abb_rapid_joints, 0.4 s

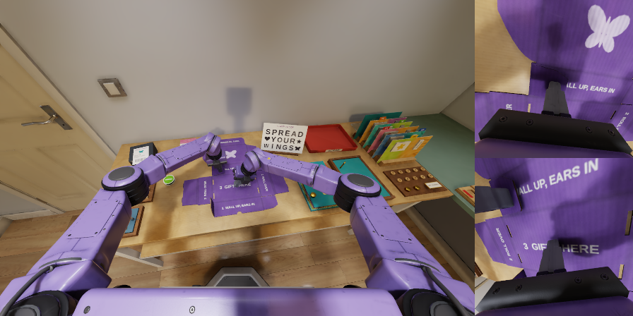R joints 70 21 86 75 71 66 23, 533 4 816, 0 38 -92, 14 -92 -38, 0. L joints 74 16 86 55 60 80 26, 619 91 822, 7 -10 -99, 15 -98 11, 0. Torso joints 789. Base. Head 0 50. Camera 124 0 1501, 64 0 -77, 0 -100 0
T_ROB_R: MoveAbsJ [69.5,21.4,86.3,74.5,70.9,66.4,23.5], vmax, fine, tool0;
T_ROB_R: g_MoveTo 0.0;
T_ROB_L: MoveAbsJ [73.6,16.2,86.3,55.3,60.4,80.2,26.0], vmax, fine, tool0;
T_ROB_L: g_MoveTo 0.0;
Set_torso [789.5];
Set_base [0.0,0.0,0.0];
Set_head [0.0,50.1];

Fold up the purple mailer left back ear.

T_ROB_R: MoveAbsJ [69.1,20.9,86.1,73.6,71.0,66.3,23.0], vmax, fine, tool0;
T_ROB_R: g_MoveTo 0.1;
T_ROB_L: MoveAbsJ [80.2,26.2,86.7,67.6,59.6,88.4,24.5], vmax, fine, tool0;
T_ROB_L: g_MoveTo 0.1;
Set_torso [788.1];
Set_head [-0.1,50.1];
